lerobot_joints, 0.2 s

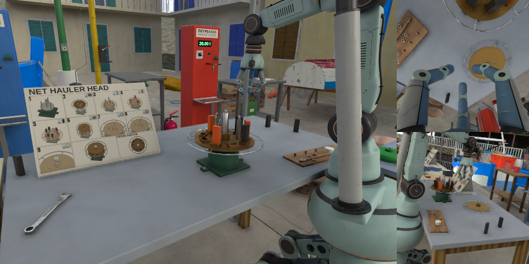R joints -3 -12 107 -1 72 1, 347 19 241, 1 0 -100, 100 4 1, 40, tips 0 -28 147, 25 14 146, -24 14 146. Torso joints 136. Base. Camera -240 896 403, 67 -67 -31, -70 -71 2
{"j1.pos": -3.3, "j2.pos": -11.6, "j3.pos": 106.7, "j4.pos": -0.6, "j5.pos": 72.5, "j6.pos": 1.1, "grip.pos": 28, "thumb_x.pos": 0.0, "thumb_y.pos": -28.0, "thumb_z.pos": 146.7, "index_x.pos": 24.6, "index_y.pos": 13.8, "index_z.pos": 146.2, "middle_x.pos": -24.2, "middle_y.pos": 14.0, "middle_z.pos": 146.3, "t1.pos": 136.1, "forward.pos": 0.0, "left.pos": 0.0, "turn_left.pos": 0.0}

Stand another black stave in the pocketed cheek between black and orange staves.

{"j1.pos": 5.2, "j2.pos": -7.7, "j3.pos": 104.1, "j4.pos": 0.8, "j5.pos": 71.1, "j6.pos": -6.2, "grip.pos": 28, "thumb_x.pos": 0.0, "thumb_y.pos": -27.5, "thumb_z.pos": 146.4, "index_x.pos": 24.3, "index_y.pos": 13.4, "index_z.pos": 146.3, "middle_x.pos": -24.1, "middle_y.pos": 13.6, "middle_z.pos": 146.4, "t1.pos": 136.1, "forward.pos": -0.1, "left.pos": 0.0, "turn_left.pos": 0.0}
